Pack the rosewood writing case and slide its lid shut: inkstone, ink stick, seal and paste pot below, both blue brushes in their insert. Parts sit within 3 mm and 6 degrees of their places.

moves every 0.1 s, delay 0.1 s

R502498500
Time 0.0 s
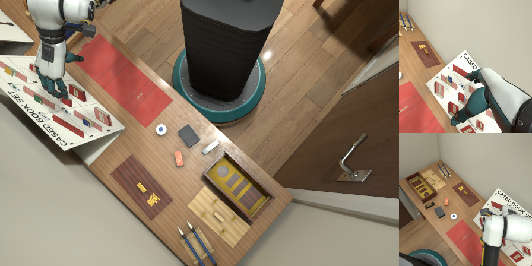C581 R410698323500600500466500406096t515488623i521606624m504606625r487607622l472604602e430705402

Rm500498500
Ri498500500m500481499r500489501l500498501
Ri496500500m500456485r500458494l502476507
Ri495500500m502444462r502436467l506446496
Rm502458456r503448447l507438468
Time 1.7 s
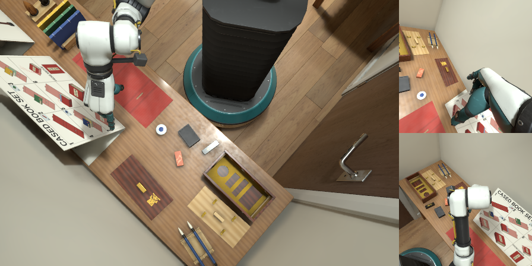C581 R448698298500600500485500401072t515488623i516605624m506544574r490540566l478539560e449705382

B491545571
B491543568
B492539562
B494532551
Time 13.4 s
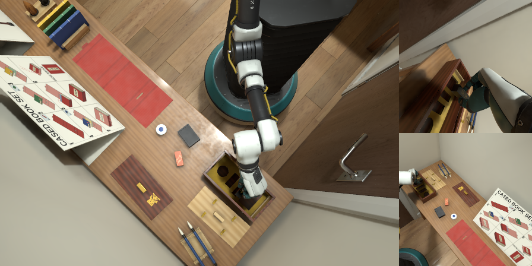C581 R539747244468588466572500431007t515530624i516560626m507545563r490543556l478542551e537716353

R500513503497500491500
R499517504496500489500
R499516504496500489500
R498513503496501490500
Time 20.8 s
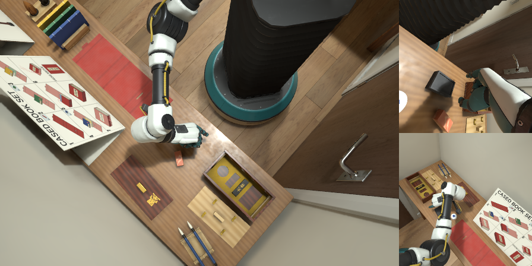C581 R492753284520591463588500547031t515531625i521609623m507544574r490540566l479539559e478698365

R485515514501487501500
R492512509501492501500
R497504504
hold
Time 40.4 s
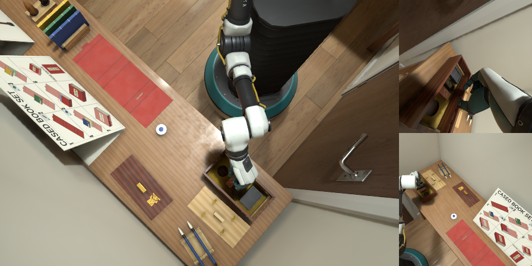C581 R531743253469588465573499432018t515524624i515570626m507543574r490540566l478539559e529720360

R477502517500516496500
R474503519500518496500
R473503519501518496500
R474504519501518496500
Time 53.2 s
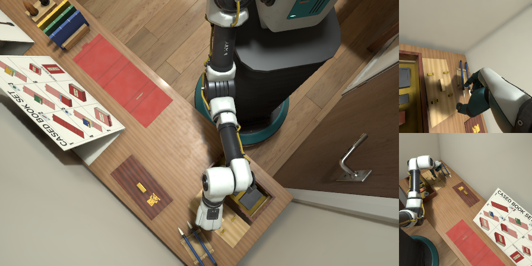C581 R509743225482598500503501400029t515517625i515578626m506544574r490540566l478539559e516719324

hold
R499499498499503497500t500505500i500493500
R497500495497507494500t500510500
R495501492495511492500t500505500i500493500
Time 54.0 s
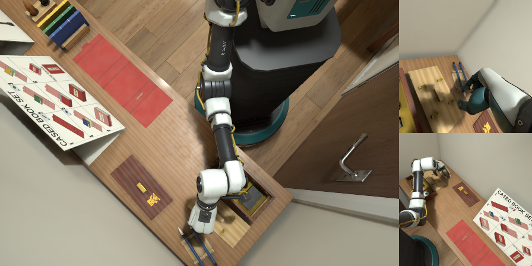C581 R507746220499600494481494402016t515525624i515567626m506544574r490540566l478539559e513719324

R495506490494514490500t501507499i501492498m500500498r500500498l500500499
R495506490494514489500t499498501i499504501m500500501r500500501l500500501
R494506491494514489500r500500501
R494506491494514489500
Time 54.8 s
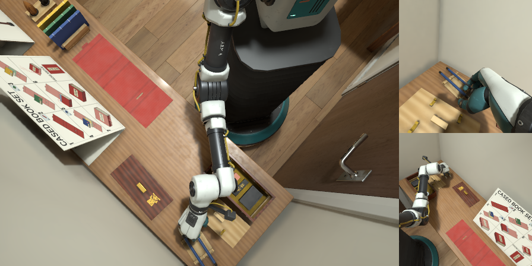C581 R503752210522594474443491418013t515527625i515567626m506544575r490540566l479539560e510718323

R495508491494514489500
R495509491494514490500
R496509492495514490500
R497508493495511491500
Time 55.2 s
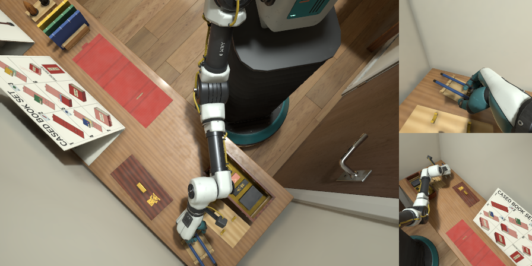C581 R501757205531586460425497434013t515527625i515567626m506544575r490540566l479539560e510718321

R498506495496508494500
R499503499498505497500
hold
R501498501
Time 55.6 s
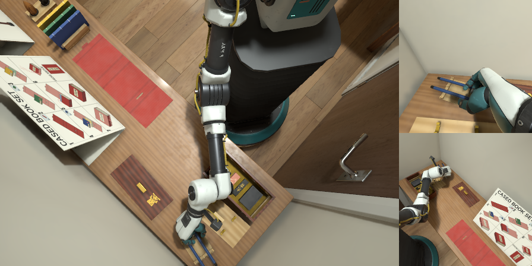C581 R500759202533582453418500443013t515527625i515567626m506544575r490540566l479539560e511717320

hold
hold
R501505500t500506500i500494500
R501511499
R501512500i501494500
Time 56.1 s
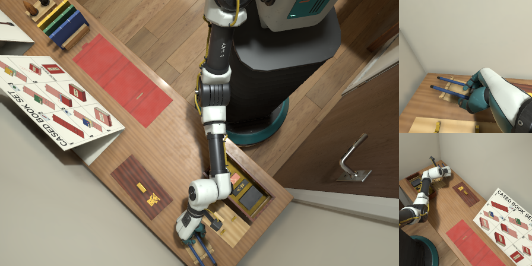C581 R500761202533582453418500443010t515529625i515564626m506544575r490540566l479539560e512717320

R500508500t500505500i501494500
R500504501t500505500i501494500
Rt500505500i500494500
Rt500501500
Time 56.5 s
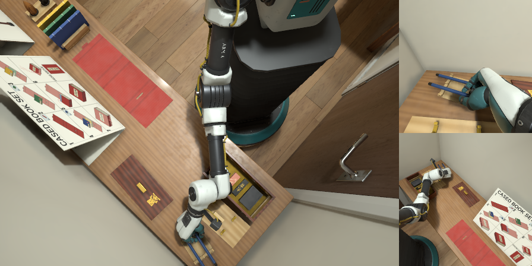C581 R500765202533582453418500443001t515535625i516558626m506544575r490540566l479539560e512716319

Rt500506498i501493497m500500499r500500499l500500499
Rt501511496i502488495m500500497r500500497l500500497
Rt502516494i503486494
Rm500500497r500500497l501500497
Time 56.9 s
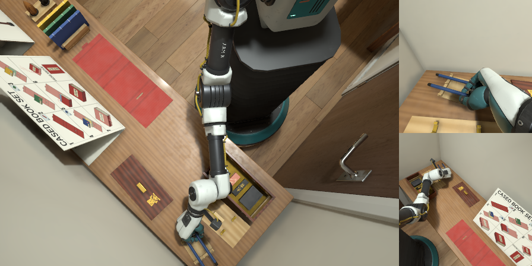C581 R500765202533582453418500443000t515536624i516556625m506544573r490540564l479539558e512716319

Ri502486495m500500497r500500497l501501498
Rm500500497l501501498
R503493504m500500497r500500497l500500498
R506486509501499499500i503485494m500500497r500500497l500500498
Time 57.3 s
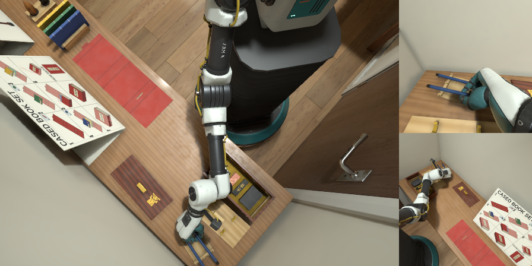C581 R500765202533582453418500443000t515537624i516556626m506544569r490540561l479540555e512716319

R514483520503496497500
R523486533505494495500m500500497r500501497l500501498
R530492542507492493500
R533495545507491492500m500500497l500501498
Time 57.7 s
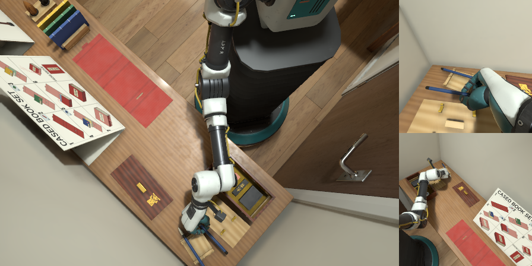C581 R507759212540582460422508438000t515537624i517556626m506544566r490541558l479541553e512720326

R529498540507492493500
R522501531505494494500m500501498r499501499l500501499
R514501519503496496500
R507500509502498498500
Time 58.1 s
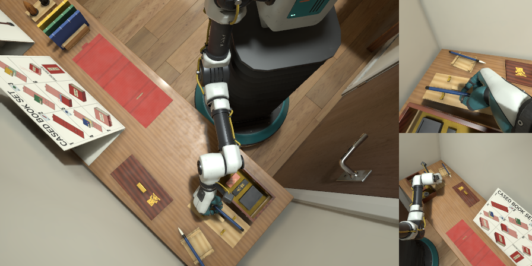C581 R517759228551581471429520432000t515537624i517556626m506544563r490541557l478542551e512725339

Rr500502499
hold
hold
R501499501
hold
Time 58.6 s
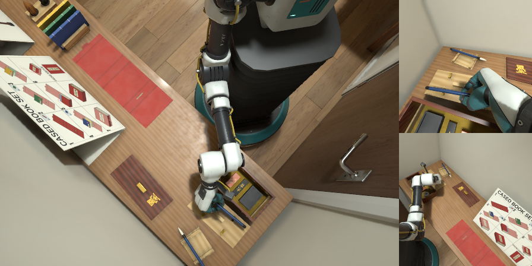C581 R518759229552581472430521432000t515537624i517556626m506545563r490543556l478542551e512725340

hold
R501499501
hold
R501499500
hold
Rt503514495
R501499501
R501504501500503501500
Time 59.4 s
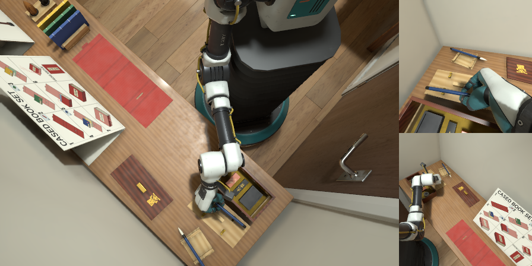C581 R519760229552581472430521432000t515537624i517556626m506545563r490543556l478542551e512725340

R501510501500505501500
R502510501499504500500
R501508501
R501504501
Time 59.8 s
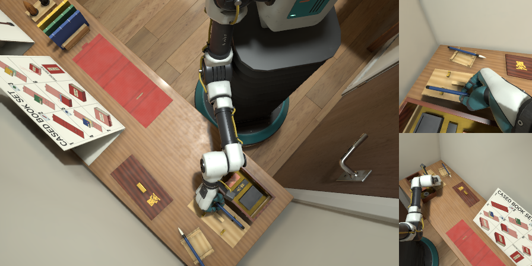C581 R519763229550581470427521435000t515537624i517556626m506545563r490543556l478542551e514725341

R501502501
hold
hold
hold
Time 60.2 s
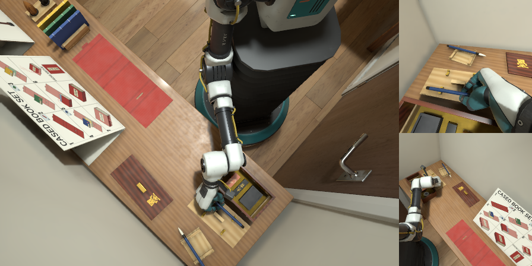C581 R519765229550581469427521435000t515537624i517556626m506545563r490543556l478542551e515726341

hold
R500498500
hold
hold
R501498500
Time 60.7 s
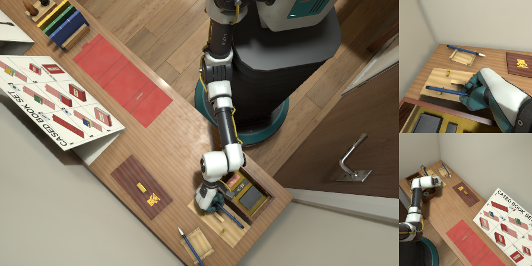C581 R519765229550581469427521435000t515537624i517556626m506545563r490543556l478542551e515725341

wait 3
Rt502507498i501492497
R501499501t500501500i500499500
Rt500498500i500502500
R501497501t500496500i500504500
R501494501
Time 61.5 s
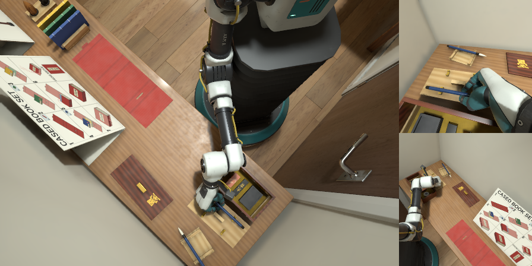C581 R519765229550581469427520435001t515535624i517557626m506545563r490543556l478542551e515725341

R501492501
R501488501t500501500i499502500m500498503r500498504l501498502
R501484501t500501500m500498505r500499503l500499503
R501480500t499500500m500499507r500498507l501498506
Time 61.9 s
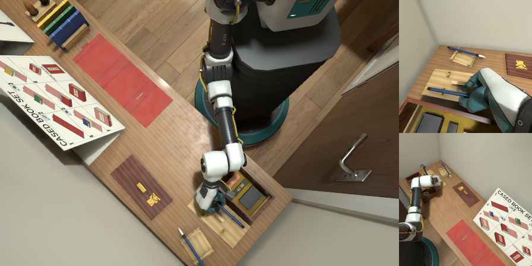C581 R519762229550581469427521435005t515532624i517560626m506544563r490543556l478542551e515725341

R500480500t500499500i499500500r500500504l500499504
R500486501m500500503r500500504
Rm500500502r500500502l500500502
R501498501m500500502r500500502
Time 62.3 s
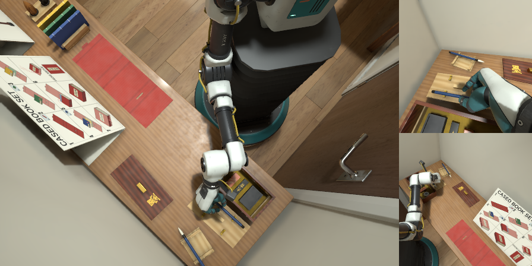C581 R519755229550581469427520435005t515532624i516561626m506543570r490542562l478540557e514725340

Rm500500502
Rm500500502r500500502l500500501
R497498496500501501500t500495500i500505499m500500502r500499501
R490497487499502502500m500501502r500499501
R481497477497502503500i499505500r500499501l501500501
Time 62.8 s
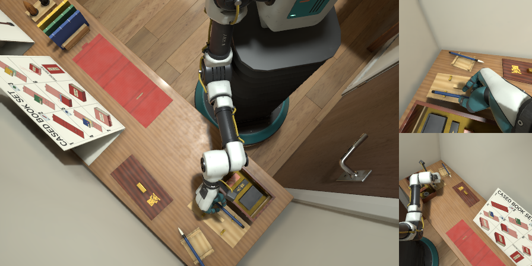C581 R518755228549581469426520435006t515531624i516562626m507543573r490541565l478540559e514725340

R474498469496503505500t500498500
R470500465495504505500
R470502464495504505500
R470503465495504506500
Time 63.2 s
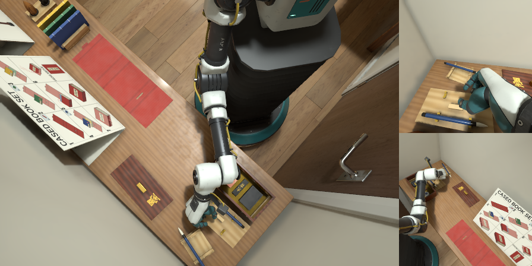C581 R508755216544582463423513438013t515527624i515567626m507544574r490540566l479540559e510722330

R471503465495504506500
R473503469495503505500
R480504477496503504500
R488503487
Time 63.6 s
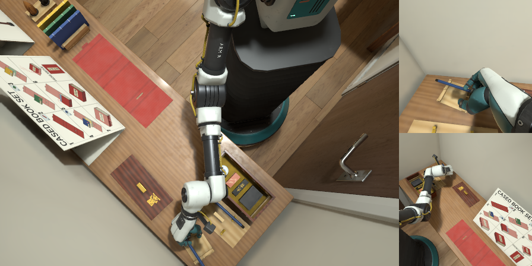C581 R495758200536582456420503441013t515527624i515567626m507544574r490540566l479540559e508715317

R495500495
R499498500499501501500
hold
hold
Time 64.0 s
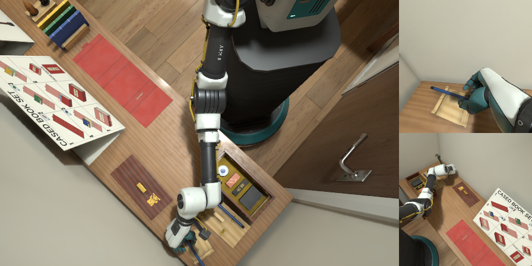C581 R492759196533582453418500442013t515527624i515567626m507544574r490540566l479540559e508712313

R502506501t500505500i501494500
R502513501500501500500
R502513501t500505500i501494500
R501508501t500504500i500494500
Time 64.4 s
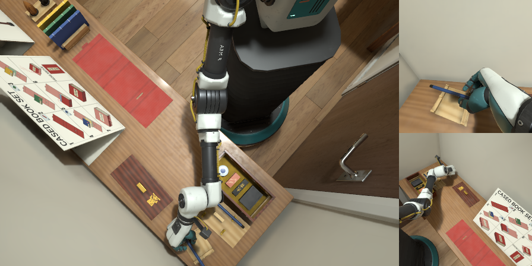C581 R492762197533582453418500443008t515530624i516563626m507544574r490540566l479540559e509712313

R501503501t500504500i500494500
R501500501t500504500i501494500
Rt500504500i501494500
Rt500502499i501496498
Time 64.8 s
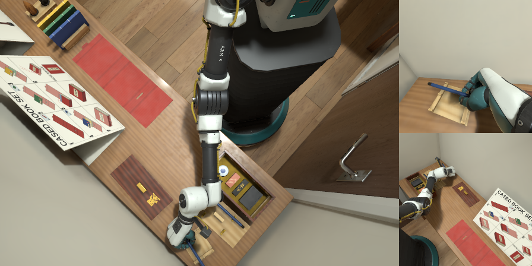C581 R492765196532582453418500443001t515534624i516557626m507544574r490540566l479540559e510711312

Rt500508497i501491496m500500498r500500498l500500499
Rt501513495i502487494m500500497r500500497l500500497
Rt502515495i502487495m500500497
Rm500500497r500500497
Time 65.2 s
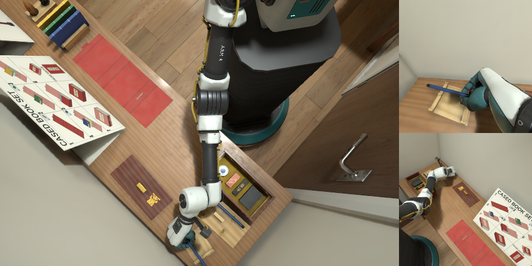C581 R492765196532582453418500443000t515535624i516555625m507544573r490540565l479540558e510711312

Rt502513496m500500497r500500497l501501498
Ri502486495m500500497l501501498
R501497502m500500497r500500497l501501498
R503490505500499500500m500500497l500500498
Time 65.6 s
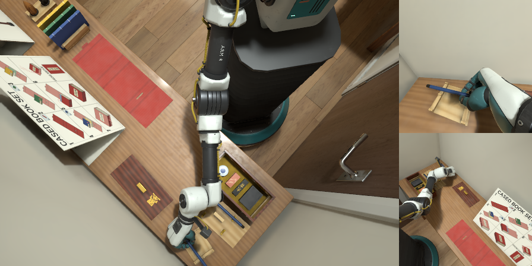C581 R492765196532582453418500443000t515536624i516555625m507544569r490540561l479540555e510711312

R508483510500498500500m500500497r500501497l500500498
R517484521499495500500
R525490531500492500500m500500497r500501498l500500498
R529494537500490500500
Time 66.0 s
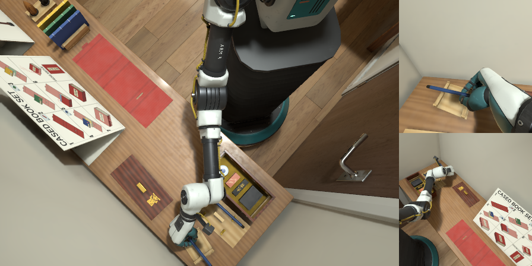C581 R494761199533582454419500442000t515535624i516555626m507544566r490541559l479541553e509715318

R529495535500490500500
R523499529500493500500m500501498r499501499l500501499
R517500520500495500500
R509501511
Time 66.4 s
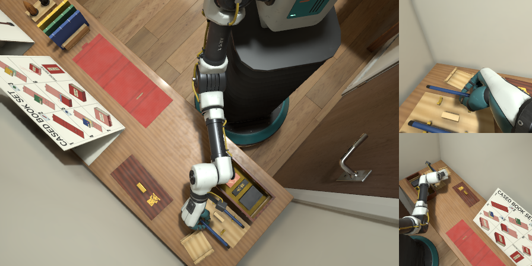C581 R506759215539582458427500431000t515535624i516555626m507544563r490541557l478541552e509723333

Rr500501499
hold
R501498500500499500500
hold
